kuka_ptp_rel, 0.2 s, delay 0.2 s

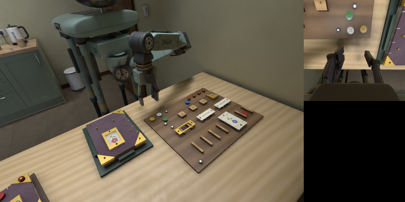R joints -58 106 59 127 -123 -103 -71, 538 -57 936, -1 -1 -100, -10 -99 1, 58. Torso joints 544. Base. Camera 1003 -375 1324, -66 48 -58, 64 76 -10

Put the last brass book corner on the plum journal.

PTP_REL {A1 -4.23, A2 -0.21, A3 2.92, A4 -6.05, A5 3.22, A6 -0.74, A7 11.02}
